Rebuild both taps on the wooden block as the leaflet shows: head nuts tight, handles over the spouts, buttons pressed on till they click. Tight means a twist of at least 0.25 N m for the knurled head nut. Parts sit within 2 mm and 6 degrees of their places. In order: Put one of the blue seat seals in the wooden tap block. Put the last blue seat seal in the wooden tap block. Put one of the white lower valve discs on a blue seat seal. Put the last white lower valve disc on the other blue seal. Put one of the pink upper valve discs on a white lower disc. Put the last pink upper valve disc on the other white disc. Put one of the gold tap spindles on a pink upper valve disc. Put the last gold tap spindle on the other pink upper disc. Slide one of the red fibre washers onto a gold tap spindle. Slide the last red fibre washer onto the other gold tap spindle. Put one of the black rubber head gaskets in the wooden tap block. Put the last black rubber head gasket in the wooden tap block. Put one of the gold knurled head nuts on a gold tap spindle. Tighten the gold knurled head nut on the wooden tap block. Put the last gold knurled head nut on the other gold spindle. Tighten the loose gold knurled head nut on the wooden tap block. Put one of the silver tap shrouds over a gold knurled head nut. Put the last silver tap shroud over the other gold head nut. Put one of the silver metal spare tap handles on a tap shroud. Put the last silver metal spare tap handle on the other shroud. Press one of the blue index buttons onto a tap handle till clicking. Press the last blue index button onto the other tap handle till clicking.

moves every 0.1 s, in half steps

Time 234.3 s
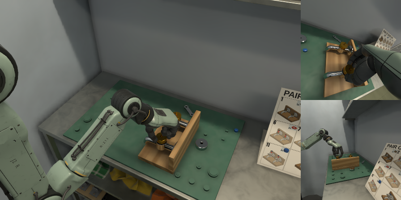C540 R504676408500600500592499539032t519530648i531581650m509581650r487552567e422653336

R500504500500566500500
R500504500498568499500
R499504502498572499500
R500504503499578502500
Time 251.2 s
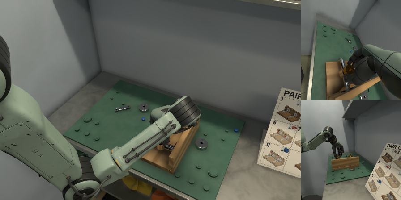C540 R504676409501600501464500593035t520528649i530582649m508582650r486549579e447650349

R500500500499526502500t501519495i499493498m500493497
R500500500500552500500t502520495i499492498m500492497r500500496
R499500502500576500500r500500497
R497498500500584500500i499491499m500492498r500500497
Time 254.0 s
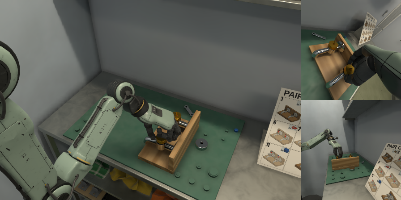C540 R504677409500600499600500506041t520526649i531586650m508586650r487549575e427653341

R500500497501430498500r500499505
R501500498500432500500
R500500500502436501500
R500500500503440500500r500500501
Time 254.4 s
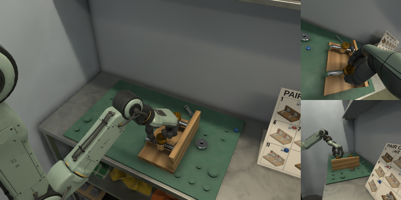C540 R504677409500600499584500554040t520526649i531586650m508586650r487548579e422653336

R500498500503440500500
R500498500502438501500
R501500498500438500500
R503502500500436500500
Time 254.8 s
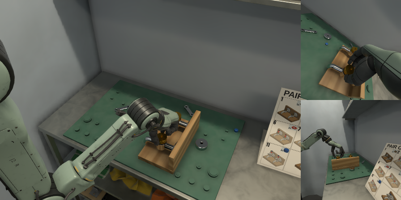C540 R504677409501600500549500587040t520526649i531586650m508586650r487548580e424653339

R502500501500432500500
R500500500500426500500
R501500498500418503500
R501500498500416503500t500502500i500498500m500499500
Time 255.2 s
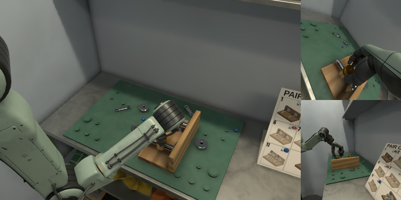C540 R504676409501600501492499600041t520526649i531586650m508586650r487548580e436652345

R502500501499432502500t500505500i500495500m500495500
R502500501499454502500i500495500
R500500500499476502500t500502500i500499500m500500499
R498500499499494502500t500508498i499498499m500499499r500500498
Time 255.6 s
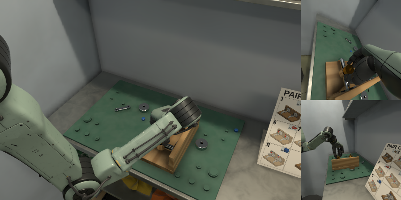C540 R504676409500600501462499593036t520528649i531582650m508583649r487548580e447650349

R499500502499514502500t500514496i499495498m500496498r500500496
R499500502499532502500t501516496i499493498m500494498
R499500502500556500500t502517496i499493498m500494498r500500496
R499500502498580499500t502518496i499492498r500500497
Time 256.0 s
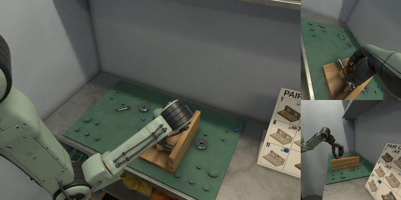C540 R504677409500600500494500600032t519530648i531581649m508581649r487548574e441651346

R499498502498584499500t502519495i499491498m500493498r500500497
R499498502501580498500r500501497
R499500502501574498500r500501497
R499500502501568498500
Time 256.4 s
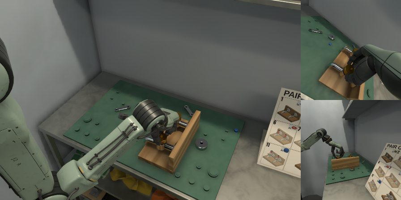C540 R504677409500600500551500586032t519530648i531581649m508581649r487549571e426653340

R499498502501566498500t504518496i499492498r500501497
R499498502498564499500
R499500502498562499500
R499500502501562498500t503516496m500494498r500502499
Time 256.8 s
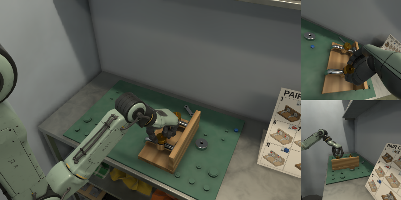C540 R504677409500600500585500553032t519530648i531581649m508582649r486550568e421653336

R499498502501564498500t503515497i499493499
R500500500498566499500
R502500501498568499500
R500500503500572500500t503514497
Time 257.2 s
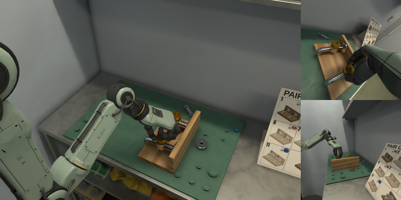C540 R504677409501600500600499505032t520530648i531581650m508582649r486552568e425653338

R500500503500574500500t502510498i499495499m500496499
R502498501499560502500t501503500i500498500m500499500
R500498500499542502500t500499500i500501500m500501500
R500500500498522499500
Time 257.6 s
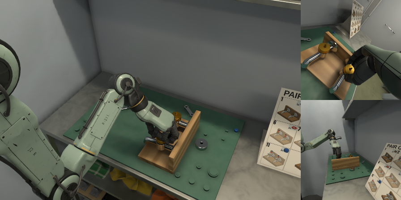C540 R504677409501600500594500466035t519528649i531582650m508583649r486552568e431652347

Ri500501500m500501500
R500498500499502502500t501500500i500501500m500501500
Rt500498500i500503500m500502500
R500500500500500500500t500498500
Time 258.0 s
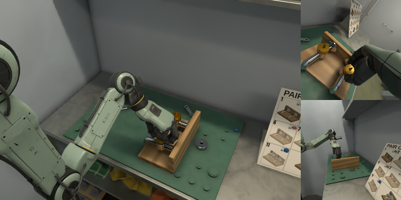C540 R504676409500600500593500464039t520527649i531585650m508585649r486552568e431652349

R500500500500496500500
R500500500500484500500i500501500r500498505
R500500500500470500500r500499506
R498502499500450500500i499500500m500501501r500499506
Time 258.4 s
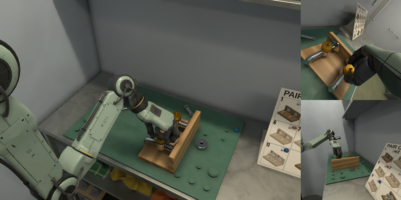C540 R504677409500600499598500482040t520526649i531586650m508585649r487551573e430653346

R500500500500432500500r500499506
R498500499503428500500r500498505
R500500497503430500500r500498504
R501500498501434498500
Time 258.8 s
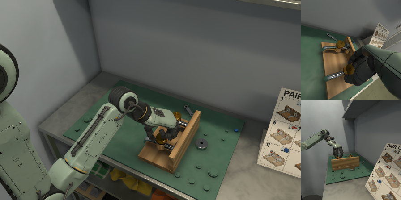C540 R504677409500600499594500535041t520526649i530586650m508586650r487548579e423653337

R500500500501438498500
R500500500503440500500r500500501
R500498500502440501500
R500498500500438500500
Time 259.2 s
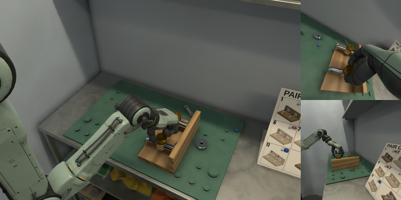C540 R504677409500600500567500574041t520526649i530586650m508586650r487548580e422653337

R502500501500436500500
R501502498502436501500
R501500498502430501500
R500500500499424502500
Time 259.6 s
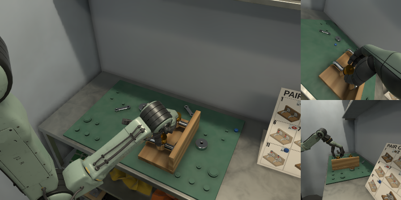C540 R504677409501600501520499598041t520526649i530586650m508586650r487548580e429653341

R502500501499418502500
R503500500499418502500t500502500i500497500m500497500
R501500498499436502500t500505500i500494500m500495500
R500500500499460502500m500495500
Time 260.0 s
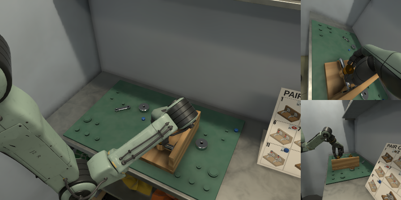C540 R504677409501600501468499595035t520528649i531582650m508583650r487548580e444651348

R498500499499480502500t500502499i500499499m500499499
R498500499499498502500t500509498i500496499m500497498r500501497
R500500500499516502500t500516496i499493498m500494497r500500496
R499500502500536500500t501518496i499492498m500492497
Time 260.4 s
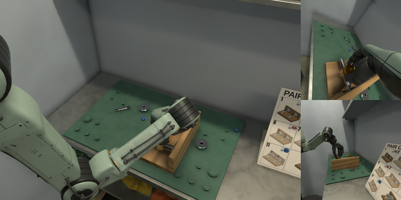C540 R504677409500600500471500596032t519530648i531580650m508582649r487549577e445650348

R499500502500562500500t502518496r500500497
R499500502500580500500t502519496i499492498m499491498r500500497
R499500502500582500500t502518496m499492498r500500497
R499500502501578498500t502517496i499493498r500501497
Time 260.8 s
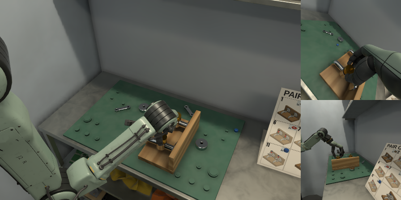C540 R504677409499600500529500596032t519530648i531580649m508581649r487548573e432653343

R500500500501572498500t503515497i499494499m500493498r500501497
R500498500500568497500t503513497m500494498r500501497
R500500500498564499500i499495499r500501497
R500500500500562500500t502512498m500495499
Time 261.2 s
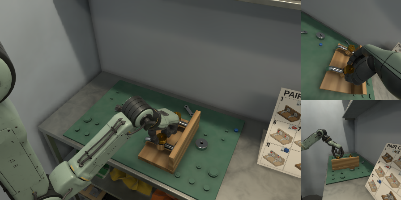C540 R504677409500600500572500569032t519530648i531581650m508582649r487550569e422653337

R500500500501562498500t502511498r500501498
R500500500500562497500r500502499
R499500502498562499500t502510498i499495499
R500500500500562500500
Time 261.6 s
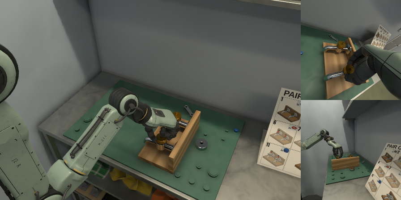C540 R504677409501600500596499528032t520530648i531581650m508582650r487552568e422653336

R500500500500564500500t502509498i499495499m500495498
R500500500499570502500m500496499
R500500500499570502500t501506499i499497499m500497499
R499500502499556502500t500502500i500499500m500499500
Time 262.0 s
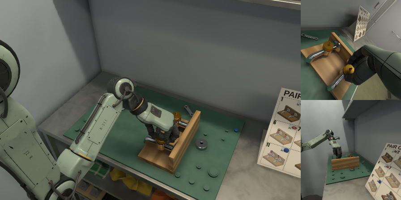C540 R504677409501600500598499482033t520530649i531581650m508582650r487552568e428653344

R499500502499538502500t499500500i500501500m500501500
R500500500499520502500t500499500
Ri500501500m500501500
Rt501499500i500501500
Rt501497500i500503500m500503500
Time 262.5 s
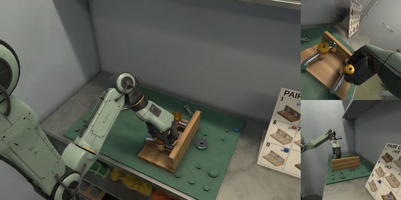C540 R504677409500600500593500464036t520528649i531583650m508584650r487552568e431652348

R500500500500498500500
R500500500500488500500t500499500r500500501
R500500500500474500500r500498505
R500500500500454500500r500499506
